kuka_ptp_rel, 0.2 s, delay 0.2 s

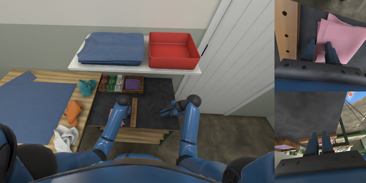R joints 12 2 110 41 -115 -85, 429 -158 90, 0 60 -80, -100 0 0, 15. L joints -18 2 104 -5 -108 19, 428 122 14, 0 10 -100, -4 99 10, 30. Torso joints 619. Head 3 54. Camera 102 3 795, 58 3 -81, 5 -100 0

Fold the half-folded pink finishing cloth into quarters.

L: PTP_REL {A1 -0.31, A2 0.10, A3 -0.21, A4 -1.13, A5 -0.27, A6 -0.03}
L: GRIP(18.9)
